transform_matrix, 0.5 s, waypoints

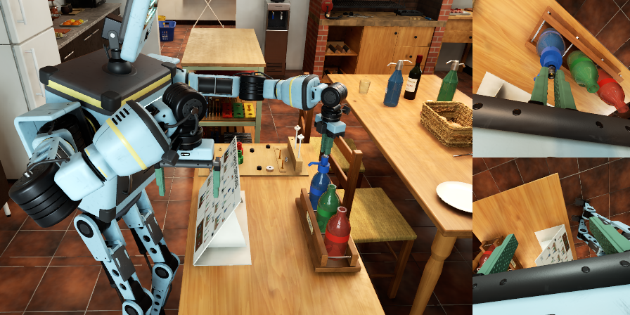R 421 -298 444, 0 -1 -100, -94 -34 0, 110. L 639 316 282, 1 -1 -100, 73 -68 1, 11. Base. Camera 771 -914 941, -31 81 -50, 93 37 2
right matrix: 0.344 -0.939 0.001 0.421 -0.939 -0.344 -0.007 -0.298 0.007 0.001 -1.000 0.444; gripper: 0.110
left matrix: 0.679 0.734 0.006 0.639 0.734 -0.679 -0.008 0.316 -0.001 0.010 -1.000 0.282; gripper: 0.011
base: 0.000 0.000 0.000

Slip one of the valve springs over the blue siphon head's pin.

left matrix: 0.679 0.734 0.007 0.638 0.734 -0.679 -0.008 0.316 -0.001 0.010 -1.000 0.271; gripper: 0.000
